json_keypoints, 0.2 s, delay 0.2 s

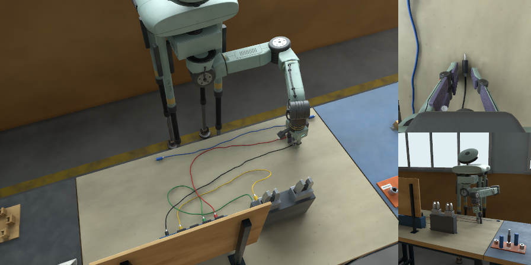R 639 270 22, -1 18 -98, 100 2 -1, 28. Base. Camera 1176 -352 1099, -57 19 -80, 37 93 -4
{"arm": {"points": [640.3, 248.4, 139.9, 614.5, 269.5, 22.1, 662.7, 270.2, 21.5]}, "base": [0.0, 0.0, 0.000]}

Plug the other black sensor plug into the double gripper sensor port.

{"arm": {"points": [640.9, 248.2, 137.9, 629.8, 269.8, 19.9, 649.8, 270.1, 19.8]}, "base": [0.1, 0.0, 0.000]}
